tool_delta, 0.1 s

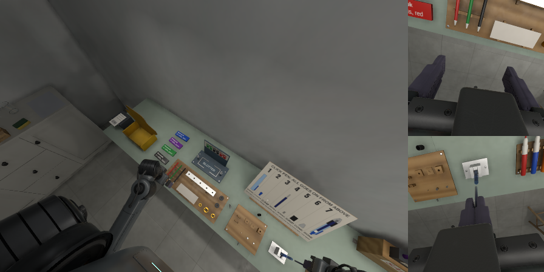R 407 710 -170, 0 100 0, 80 0 -60, 5. L -222 758 167, 0 100 0, 84 0 -55, 94. Base. Camera 970, 0 86 50, 100 0 0

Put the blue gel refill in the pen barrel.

R500500503500500500501 L500500500 B500500500
